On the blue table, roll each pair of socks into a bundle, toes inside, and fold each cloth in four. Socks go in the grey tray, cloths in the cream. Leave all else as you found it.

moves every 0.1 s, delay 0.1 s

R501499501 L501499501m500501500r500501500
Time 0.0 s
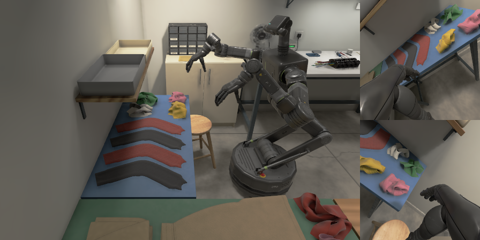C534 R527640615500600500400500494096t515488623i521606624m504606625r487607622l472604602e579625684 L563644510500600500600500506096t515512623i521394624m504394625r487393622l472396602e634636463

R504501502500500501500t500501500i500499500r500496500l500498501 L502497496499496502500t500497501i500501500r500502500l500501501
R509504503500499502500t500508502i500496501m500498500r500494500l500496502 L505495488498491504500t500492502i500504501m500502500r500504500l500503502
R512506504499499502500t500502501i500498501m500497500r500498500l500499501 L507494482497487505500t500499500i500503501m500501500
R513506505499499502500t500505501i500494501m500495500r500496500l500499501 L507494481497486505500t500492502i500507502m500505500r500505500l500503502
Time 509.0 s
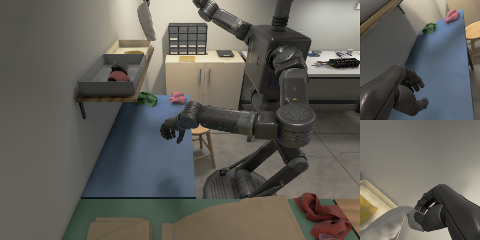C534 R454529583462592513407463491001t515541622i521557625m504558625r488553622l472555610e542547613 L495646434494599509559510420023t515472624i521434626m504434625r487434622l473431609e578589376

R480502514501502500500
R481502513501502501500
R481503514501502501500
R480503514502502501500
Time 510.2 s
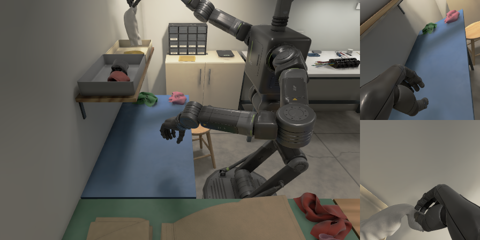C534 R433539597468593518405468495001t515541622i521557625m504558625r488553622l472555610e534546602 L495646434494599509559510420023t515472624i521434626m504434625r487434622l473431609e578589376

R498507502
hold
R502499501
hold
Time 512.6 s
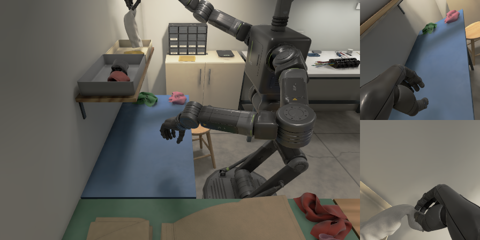C534 R432542597470594518405470495001t515541622i521557625m504558625r488553622l472555610e533547600 L495646434494599509559510420023t515472624i521434626m504434625r487434622l473431609e578589376

hold
hold
hold
hold
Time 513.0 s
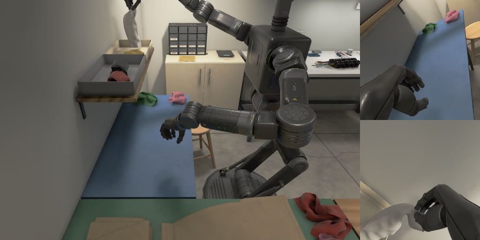C534 R432542597470594518405470495001t515541622i521557625m504558625r488553622l472555610e533547600 L495646434494599509559510420023t515472624i521434626m504434625r487434622l473431609e578589376

hold
hold
hold
hold
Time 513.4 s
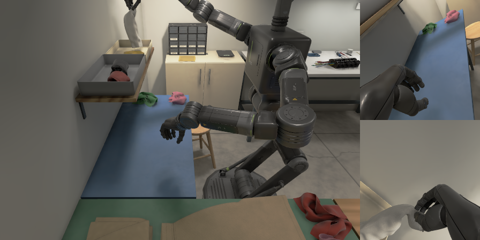C534 R432542597470594518405470495001t515541622i521557625m504558625r488553622l472555610e533547600 L495646434494599509559510420023t515472624i521434626m504434625r487434622l473431609e578589376

hold
hold
hold
hold
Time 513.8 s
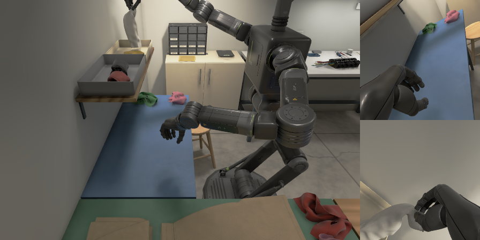C534 R432542597470594518405470495001t515541622i521557625m504558625r488553622l472555610e533547600 L495646434494599509559510420023t515472624i521434626m504434625r487434622l473431609e578589376

hold
R499502502501505499500
R497504502502509498500
R496505501503510498500
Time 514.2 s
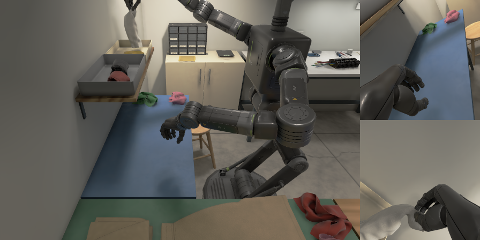C534 R431542598472594521404472499001t515541622i521557625m504558625r488553622l472555610e533547599 L495646434494599508559510420023t515472624i521434626m504434625r487434622l473431609e578589376

R496505502503511498500
R496506502503511498500
R497505503503511498500
R497505503504511497500
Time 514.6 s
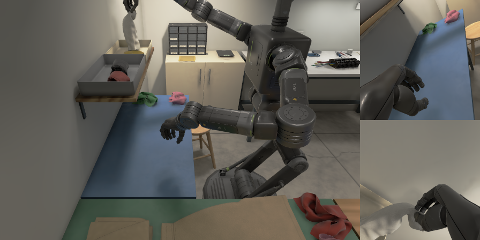C534 R429545598479593529404474513001t515541622i521557625m504558625r488553622l472555610e530545593 L495646434494599509559510420023t515472624i521434626m504434625r487434622l473431609e578589376

R497506502503510498500
R498507495503506498500
R500509490502503498500
R501510488502501498500
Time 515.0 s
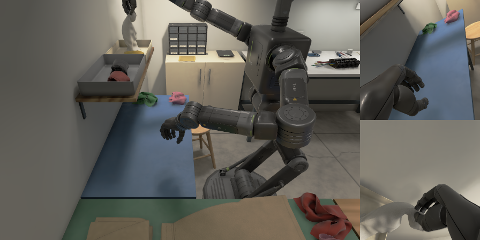C534 R428548597486593535405477523001t515541622i521557625m504558625r488553622l472555610e528543583 L495646434494599509559510420023t515472624i521434626m504434625r487434622l473431609e578589376

R501510488502500498500 L501498501499500501500
R501509488501500498500
R502510486501500498500 L501499501
R502512485502500497500
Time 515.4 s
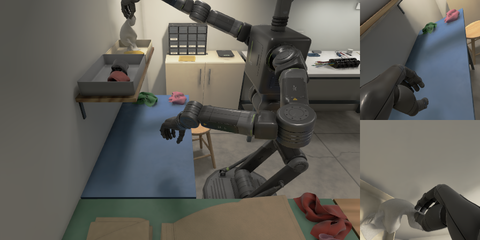C534 R427553592489592537405479523001t515541622i521557625m504558625r488553622l472555610e527545581 L495646434494599508559510420023t515472624i521434626m504434625r487434622l473431609e579589376

R502514485503499497500
R502514484503499498500e498505499
R502515484502499498500
R502514484502499498500
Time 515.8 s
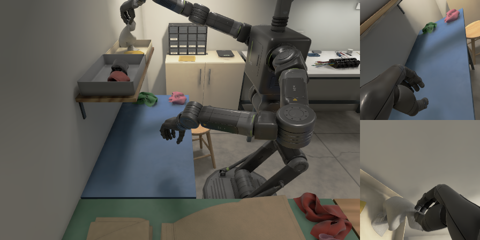C534 R428558585492591541404482522001t515541622i521557625m504558625r488553622l472555610e525548580 L494646434494599508559510420023t515472624i521434626m504434625r487434622l473431609e579589376

R502514484502499498500
R501514483503499497500
R501513484503499497500
R502509491
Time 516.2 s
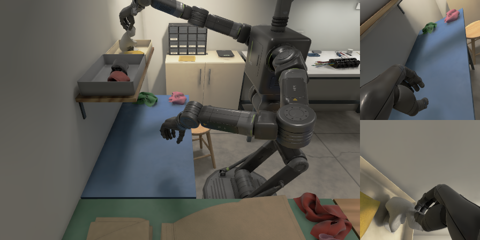C534 R428565578495590544403484520001t516541622i521557625m504558625r488553622l472555610e524551578 L495646434494599508559510420023t515472624i521434626m504434625r487434622l473431609e579589376

R502502498
hold
hold
hold
